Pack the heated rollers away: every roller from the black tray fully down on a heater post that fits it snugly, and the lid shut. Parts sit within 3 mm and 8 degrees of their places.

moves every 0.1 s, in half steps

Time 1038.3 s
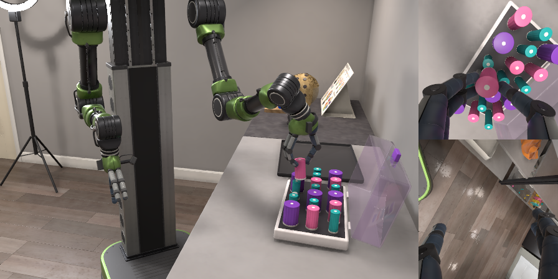C519 R424649540521587455536451421126t500425646i512574647m488574647e382593630 L569613528500600500598500520025t500522645i512478646m488480646e518586599

L473540448500510500500
L487532480
hold
L498506501
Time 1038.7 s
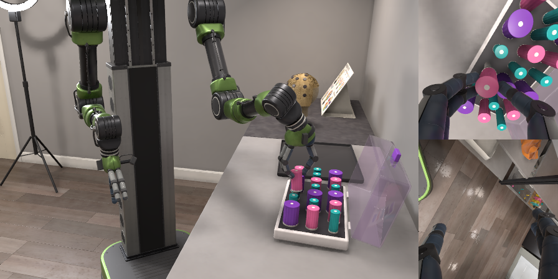C519 R424648540521587455536451421126t500425646i512574647m488574647e382593630 L565618522500600500599500516025t500522645i512478646m488480646e517584596

hold
hold
hold
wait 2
L500498504
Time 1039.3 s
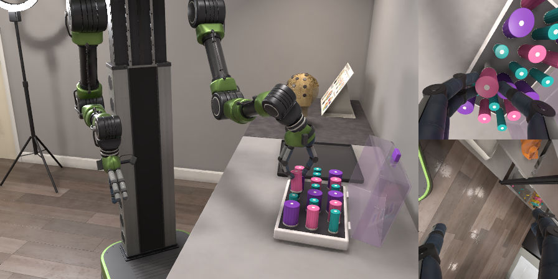C519 R424648541521587455536451421126t500425646i512574647m488574647e382593630 L565618522500600500599500516025t500522645i512478646m488480646e517584596

hold
hold
hold
L497504506
L493510508t500489497i500512496m500510497
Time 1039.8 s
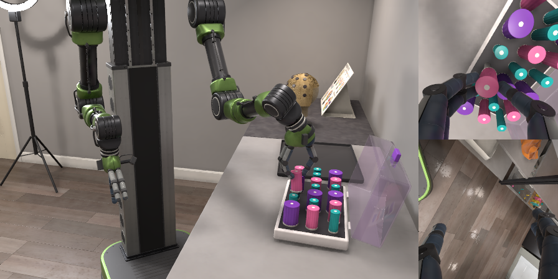C519 R424648541521587455536451421126t500425646i512574647m488574647e382593630 L565618522500600500599500516025t500522645i512478646m488480646e517584597

L493516508
L496520505
L500524500505500504500
L503530496508500507500
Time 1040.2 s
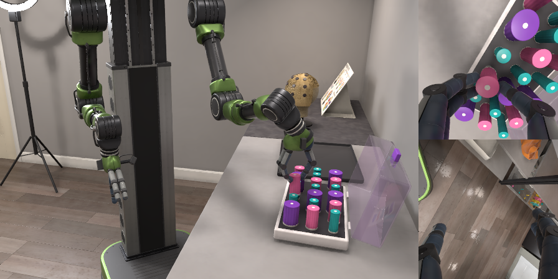C519 R424648541521587455536451421126t500425646i512574647m488574647e382593630 L565622523499600501599501516025t500522645i512479646m488480646e516585598

L506538494513500511500
L508546493514500513500
L506548494512500509500
L503542498
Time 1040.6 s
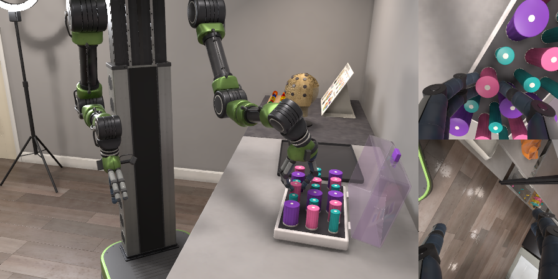C519 R424649540521587455536451421126t500425646i512574647m488574647e382593630 L566629522493599509599505516025t500522645i512479646m488480646e519582594

L500528500
L499514503
hold
hold
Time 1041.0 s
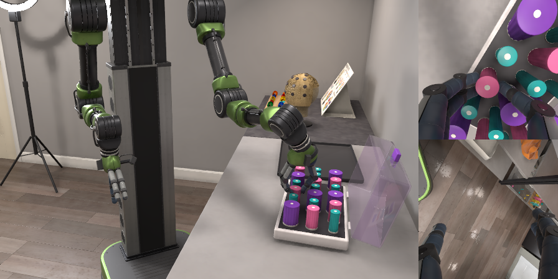C519 R424648541521587455536450421126t500425646i512574647m488574647e382593630 L566632522493599509599505516025t500522645i512479646m488480646e519582593

hold
Lt500491498i500508498m500507498
L499500503t500497499i500503499m500502499
L499496503t500501500i500499500m500499500
L499490503t500502500i500498500m500498500
L501474502t500503500i500497500m500497500
L503454501499502498500
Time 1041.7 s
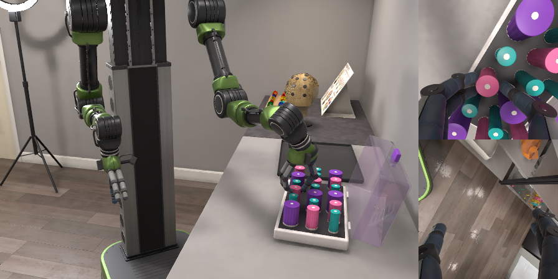C519 R424649540521587455536451421126t500425646i512574647m488574647e382593630 L566631522493599509599506516030t500525645i512476646m488478646e519582593

L519432496497508495500
L537416493496512493500t500501500m500498500
L560402489496518489500t500501500
L577394487494522485500
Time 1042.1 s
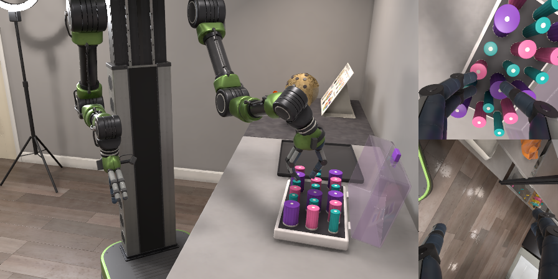C519 R424648541521587455536451421126t500425646i512574647m488574647e382593630 L572617520498600507600502509034t500526645i512475646m488475646e521580592

L591392483494526481500i500499500
L600394483493528479500
L608398481493528479500
L614404482493528479500
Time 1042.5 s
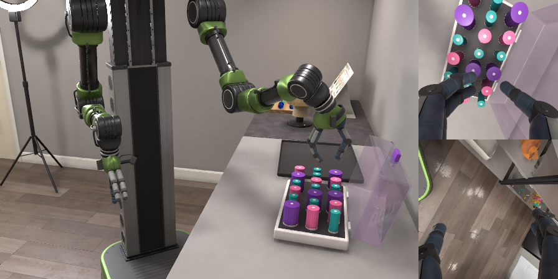C519 R424648541521587455536451421126t500425646i512574647m488574647e382593630 L588600517509600503599491494035t500527645i512474646m488475646e526576589

L620412481493528479500
L624424481493530479500
L624444481491528480500
L620460481492526482500
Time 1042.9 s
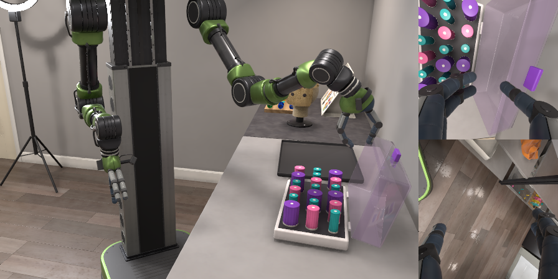C519 R424648541521587455536451421126t500425646i512574647m488574647e382593630 L608589513520598497596480479035t500527645i512474646m488475646e535569586

L605480483493522483500
L586492486493518488500
L555500492495512491500
L528500496
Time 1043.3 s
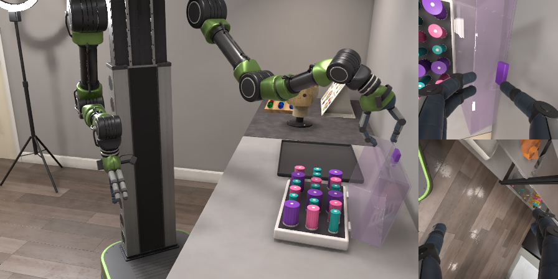C519 R424648541521587455536451421126t500425646i512574647m488574647e382593630 L622588511525596492592474471035t500527645i512474646m488475646e541565586

L509500500498502497500
hold
hold
hold
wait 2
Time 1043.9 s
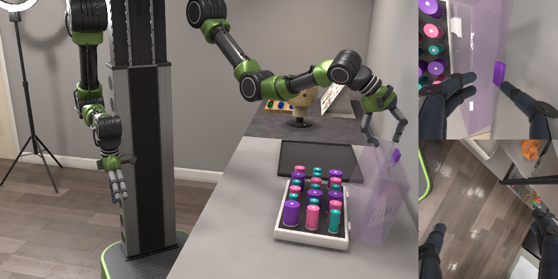C519 R424648541521587455536451421126t500425646i512574647m488574647e382593630 L623588510526596492592472471035t500527645i512474646m488475646e542565586

hold
L497498502
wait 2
L498500501t500509500i500491500m500491500
L498504501t500518500i500483500m500482500
L499508503t500524500i500476500m500475500
L501512502t500526500i500473500m500473500
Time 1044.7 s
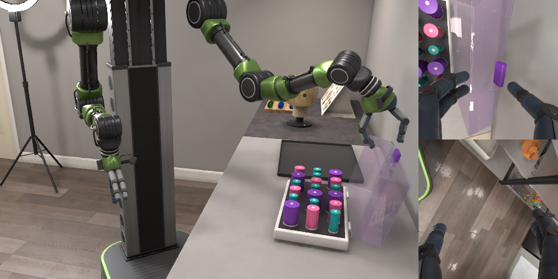C519 R424648541521587455536451421126t500425646i512574647m488574647e382593630 L623589510526596492592472471066t500542646i512459647m488459646e542565586

L501518502t500524500i500473500m500474500
L504526503t500518500i500479500m500479500
L504544503t500513500
L506562503
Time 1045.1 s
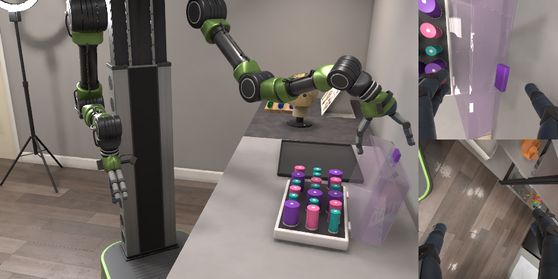C519 R424648541521587455536451421126t500425646i512574647m488574647e382593630 L623593511526596492592473471120t500568646i512431647m488431647e542566587

L502576503
L496582505
L480570509
L466550512500500500500
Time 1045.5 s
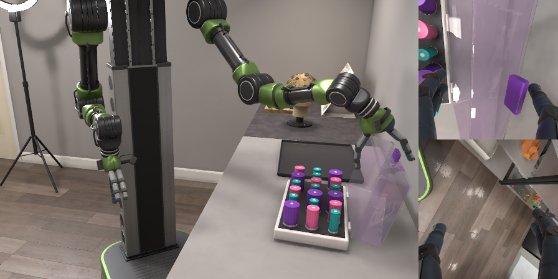C519 R424648541521587455536451421126t500425646i512574647m488574647e382593630 L623605511526596492592473471125t500571646i512430647m488430647e540568589

L454518516501500502500
L444494520
L427480525501500506500
L411472529502500508500t500492503
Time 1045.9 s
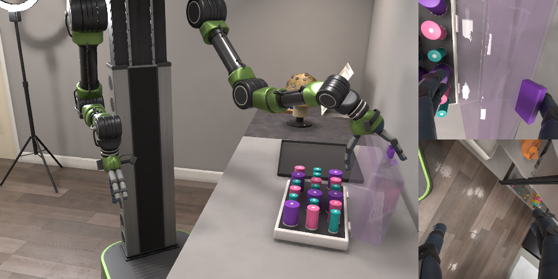C519 R424648541521587455536451421126t500425646i512574647m488574647e382593630 L616605513526596491592472471126t500578643i512430647m488430647e536573592

L398468534504500511500t500490504
L390468536504500511500t500489504
L392470535504500511500t500491503
L397476533503500510500
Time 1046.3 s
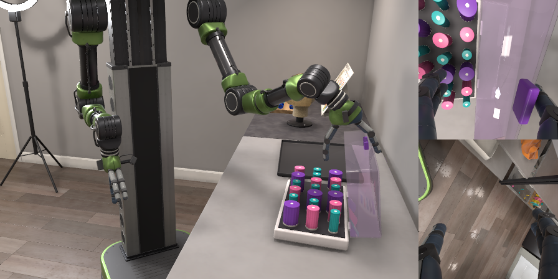C519 R424649541521587455536451421126t500425646i512574647m488574647e382593630 L600599518522597492593476471125t500572645i512430647m488430647e528580596

L415486529505500509500t500494502
L438492521
L464496513
Lt500499501
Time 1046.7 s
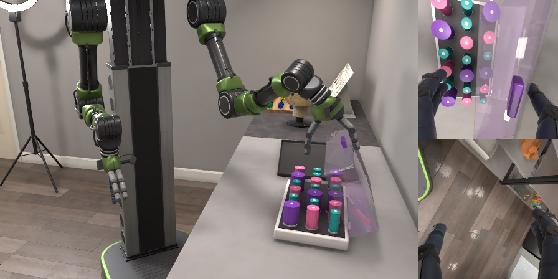C519 R424648541521587455536451421126t500425646i512574647m488574647e382593630 L589598522519598494593480470121t500568647i512430647m488430647e523584598

L493498504
Lt500501500
hold
Lt500501499
L495500503t500502499i500508500m500508500
L487504505t500503499i500511500m500512500
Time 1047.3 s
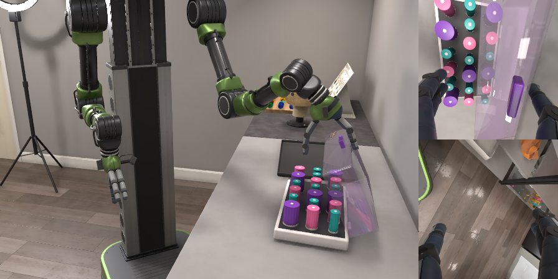C519 R424648541521587455536451421126t500425646i512574647m488574647e382593630 L588598522519598494593481470121t500570646i512432647m488432647e523584599

L477512508i500510500m500511500
L466522512i500510500m500511500
L458532514i500510499m500511499
L454536516i500510500m500511500
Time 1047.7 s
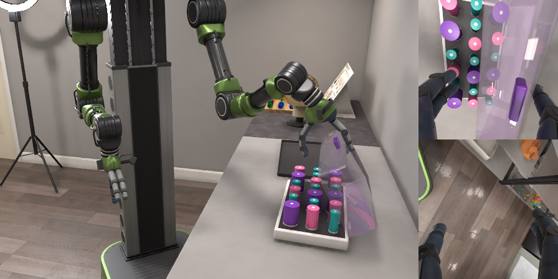C519 R424648541521587455536451421126t500425646i512574647m488574647e382593630 L584601524519598494593480470110t500574645i512446647m488447647e520586601

L456536515i500511500m500512500
L458538514i500511500m500506500
L459540514i500504500m500505500
L462540514499500498500i500504500m500503500
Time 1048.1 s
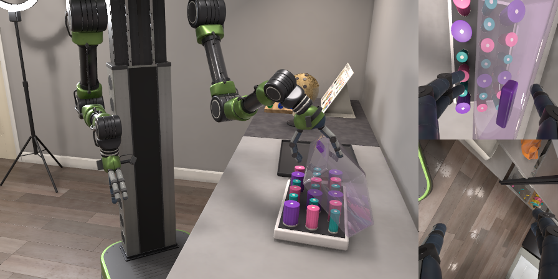C519 R424648541521587455536451421126t500425646i512574647m488574647e382593630 L577607526519598494593480470100t500574645i512457647m488457646e516589606

L462540514497500495500t500495502i500501500
L464538513496500489500t500492503i500503500m500503500
L466538512494500485500t500491503i500503500m500504500
L467536511495500482500t500494501
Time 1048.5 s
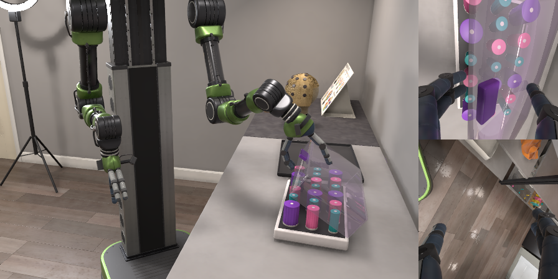C519 R424648541521587455536451421126t500425646i512574647m488574647e382593630 L572612527522597493593476471093t500569647i512459647m488459647e511593612

L469536510494500481500t500496500i500503500m500503500
L471534509493500479500t500497500m500503500
L474536510492502477500t500497500i500503500
L474536510494502476500t500496500i500503500m500504500
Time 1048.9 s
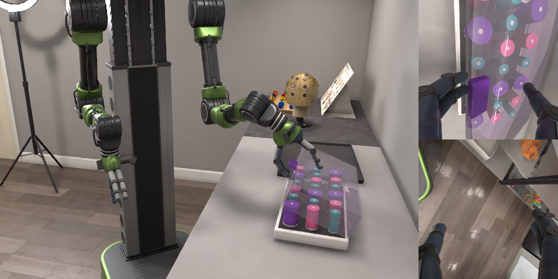C519 R424648540521587455536451421126t500425646i512574647m488574647e382593630 L567619529534593489589464472083t500563647i512462647m488463647e506596619

L478534510494500478500t500496500m500501500
L481530506494500481500t500496500i500503500m500501500
L485526506493500483500t500495500i500503499m500501499
L487524505494500485500t500503498i500495500m500495500
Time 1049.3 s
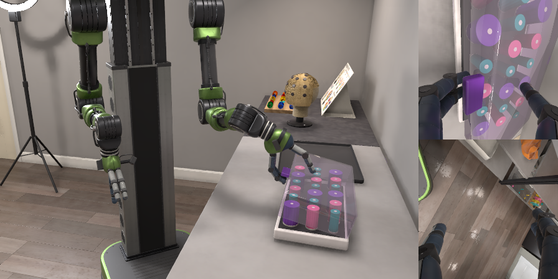C519 R424648541521587455536451421126t500425646i512574647m488574647e382593630 L564624530545588486584453473076t500558647i512465647m488465646e503597625

L489520504496500489500t500496498m500494500
L490514503497500490500t500493498
L493512504498500492500t500490499
L496510505498500492500t500489500
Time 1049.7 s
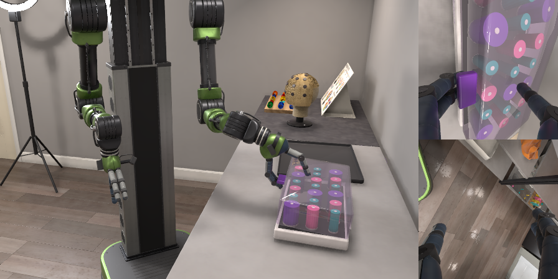C519 R424648541521587455536451421126t500425646i512574647m488574647e382593630 L563627530550585484581447474075t500552645i512460647m488460646e501598627

L496508505t500498500i500502499m500502500
L495506503498500497500t500494500i500506499m500506500
L497506502498500497500t500495500i500499500m500499500
L497506502i500498500m500498500
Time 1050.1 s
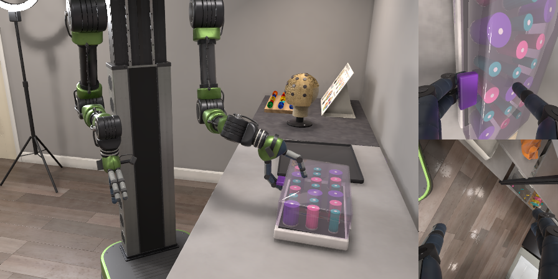C519 R424648541521587455536451421126t500425646i512574647m488574647e382593630 L562628530552584483580445475066t500546645i512463646m488462646e501598628

L497504504500500496500t500497500
L497504502
L497504502498500497500
L497504502498500497500
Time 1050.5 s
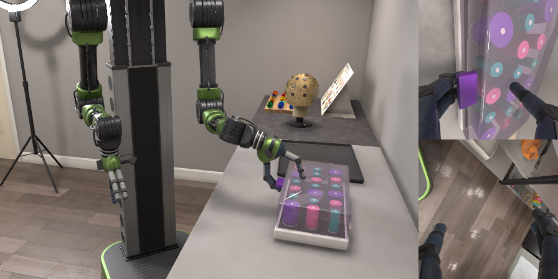C519 R424648541521587455536451421126t500425646i512574647m488574647e382593630 L562629531554583483579444475065t500542645i512460646m488460646e501598629

L497504504498500497500
L497504504498500497500
L497506504
L497504502500500496500
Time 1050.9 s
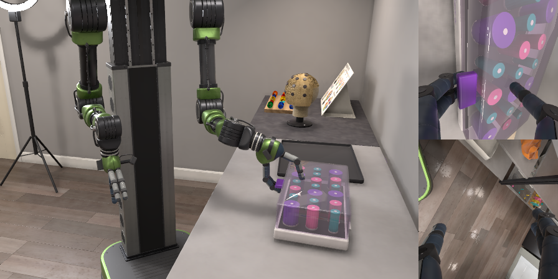C519 R424648541521587455536451421126t500425646i512574647m488574647e382593630 L562630531555581482578442475065t500542645i512460646m488460646e500598630

L498504501
L498504501498500497500
L498504501
L499504503499500498500
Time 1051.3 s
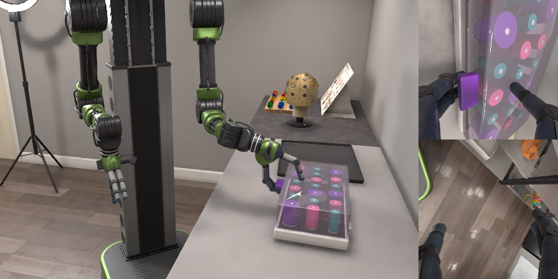C519 R424649540521587455536451421126t500425646i512574647m488574647e382593630 L562631531557580482576440476065t500542645i512460646m488460646e500598630

hold
hold
L498500501
hold
L497500502t500503500i500495500m500495500
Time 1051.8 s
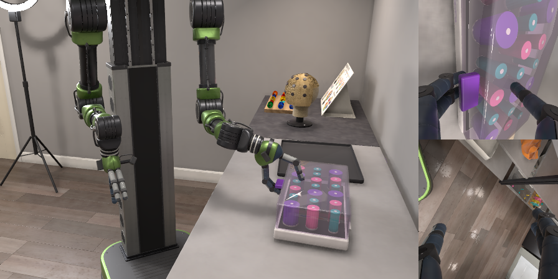C519 R424649540521587455536451421126t500425646i512574647m488574647e382593630 L561631531557580482576440476066t500543645i512460646m488460646e500599630

L490496506t500510500i500490500m500490500
L477494508t500511500
L454492516
L433486524t500502500
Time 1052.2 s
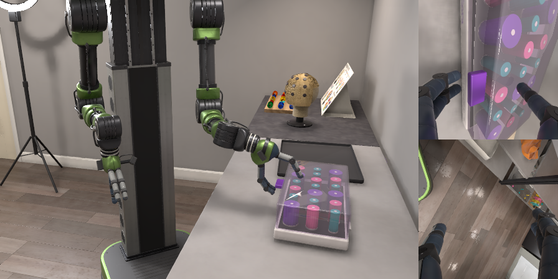C519 R424649540521587455536451421126t500425646i512574647m488574647e382593630 L559630532557580482576440476085t500553645i512451646m488451647e499599631

L423458527t500499500
L430426523
L451404516
L472402511t500499500
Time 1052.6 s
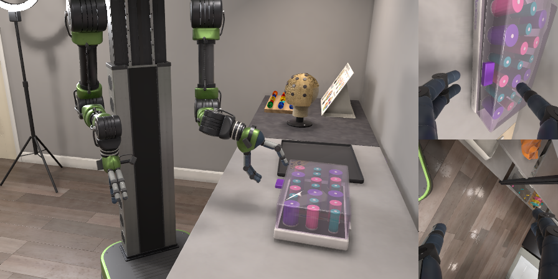C519 R424648541521587455536451421126t500425646i512574647m488574647e382593630 L547620535557580481576440476085t500552645i512450646m488450646e498599635

L488418507
L496440505
L499464503
hold
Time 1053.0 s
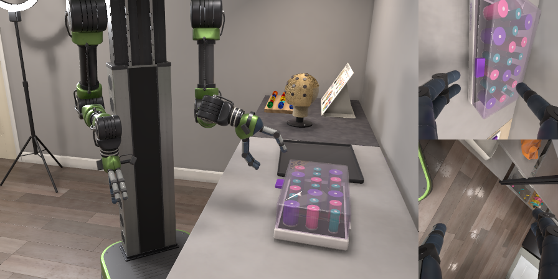C519 R424649540521587455536451421126t500425646i512574647m488574647e382593630 L546610536557580482576440476085t500552645i512450646m488450646e498599634

hold
hold
hold
hold
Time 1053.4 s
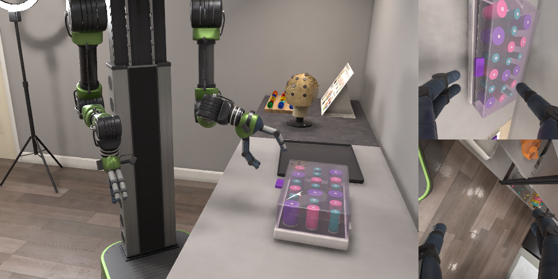C519 R424649540521587455536451421126t500425646i512574647m488574647e382593630 L546610536557580482576440476085t500552645i512450646m488450646e498599633

hold
hold
L501498502
hold
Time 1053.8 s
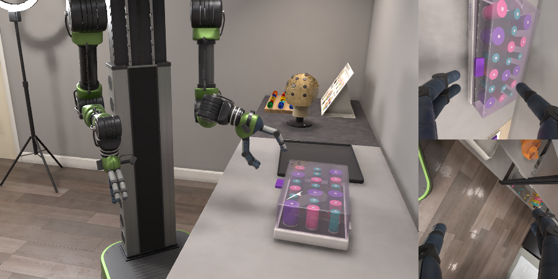C519 R424649540521587455536451421126t500425646i512574647m488574647e382593630 L546610536557580482576440476085t500552645i512450646m488450646e498599633

hold
hold
hold
hold
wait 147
done
